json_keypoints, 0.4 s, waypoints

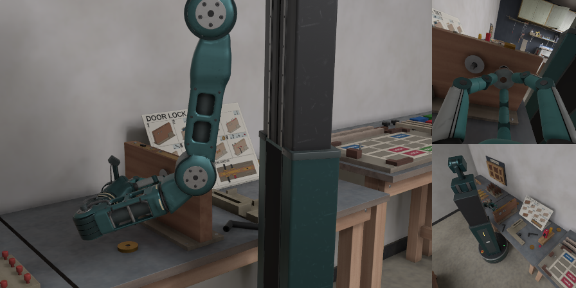R 167 -211 154, -90 -43 0, -41 87 -26, 29, tips 0 -23 151, 21 12 152, -18 10 151. Base. Camera 324 1139 592, -21 -95 -23, -98 22 0
{"arm": {"points": [275.3, -159.5, 154.2, 176.8, -231.9, 160.4, 156.7, -189.3, 147.7], "thumb": [0.0, -22.6, 151.5], "index": [21.3, 12.3, 151.8], "middle": [-18.2, 10.5, 151.1]}, "base": [0.0, 0.0, 0.000]}

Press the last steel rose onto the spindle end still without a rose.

{"arm": {"points": [268.6, -160.9, 150.5, 167.6, -227.6, 156.6, 153.3, -198.2, 147.8], "thumb": [0.0, -15.6, 148.5], "index": [11.2, 6.3, 146.8], "middle": [-10.1, 5.5, 147.1]}, "base": [0.1, 0.0, 0.001]}
